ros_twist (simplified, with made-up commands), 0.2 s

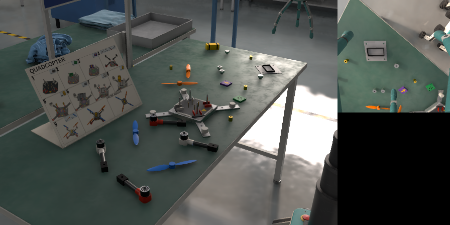R 314 -571 231, 0 0 -100, 0 100 0, 175, tips 0 -96 200, 83 48 200, -83 48 200. Base. Camera 94 1335 817, 36 -80 -49, -91 -41 0

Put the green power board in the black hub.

twist: {linear: {x: 0.000, y: -0.002, z: -0.082}, angular: {x: 0.00, y: 0.00, z: 0.00}}
gripper: {position: 0.175}
thumb: {thumb_x: 0.000, thumb_y: 0.000, thumb_z: 0.000}
index: {index_x: 0.000, index_y: 0.000, index_z: 0.000}
middle: {middle_x: 0.000, middle_y: 0.000, middle_z: 0.000}
cmd_vel: {linear: {x: 0.000, y: 0.000}, angular: {z: 0.00}}
